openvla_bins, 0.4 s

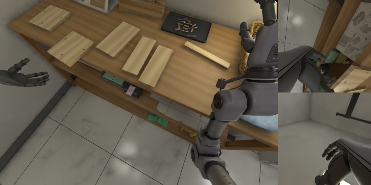R 285 -198 304, 5 -91 42, -14 -42 -90, 52, tips 15 13 124, 23 80 125, 5 80 125, -14 81 122, -35 81 109. L -490 -116 581, 86 -47 21, 0 -41 -91, 96, tips 15 12 123, 26 -105 125, 5 -107 125, -16 -107 122, -40 -102 103. Base. Head 0 66. Camera 1273, 0 -41 -91

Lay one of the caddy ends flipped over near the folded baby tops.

128 128 128 128 128 128 140 128 128 128 128 128 128 128 128 128 128 128 128 128 128 128 127 105 140 128 128 128 230 128 121 129 127 137 129 128 136 128 129 136 128 130 134 131 128 128 128 128 128
